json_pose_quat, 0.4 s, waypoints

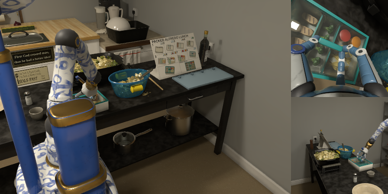R 469 -263 911, 63 -3 -77, -2 -100 2, 39, tips 0 -60 147, 8 9 145, -3 9 143. Base. Camera -855 180 1690, 73 -47 -50, -53 -85 2
{"arm": {"position": [0.469, -0.263, 0.911], "rotation": [0.013, 0.941, -0.005, 0.337], "gripper": 0.039, "thumb": [0.000, -0.060, 0.147], "index": [0.008, 0.009, 0.145], "middle": [-0.003, 0.009, 0.143]}, "base": [0.000, 0.000, 0.000]}

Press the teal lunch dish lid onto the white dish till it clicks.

{"arm": {"position": [0.470, -0.262, 0.898], "rotation": [0.021, 0.944, 0.001, 0.331], "gripper": 0.024, "thumb": [0.000, -0.030, 0.144], "index": [-0.005, -0.006, 0.136], "middle": [0.006, -0.008, 0.134]}}
